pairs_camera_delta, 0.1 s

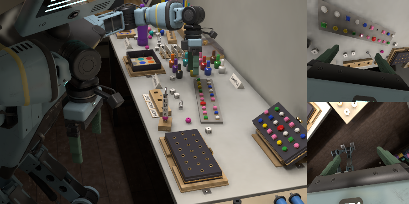R -152 93 980, 0 87 50, -23 48 -84, 110. L 155 -128 1661, 2 97 22, 8 22 -97, 110. Base. Camera 827, 0 -87 -50

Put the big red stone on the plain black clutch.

R: position x=+0 y=+0 z=+0 | L: position x=+8 y=+30 z=-17 rotation rx=+2.6 ry=+0.1 rz=+2.0 | base forward=+0 left=+0 turn_left=+0.0
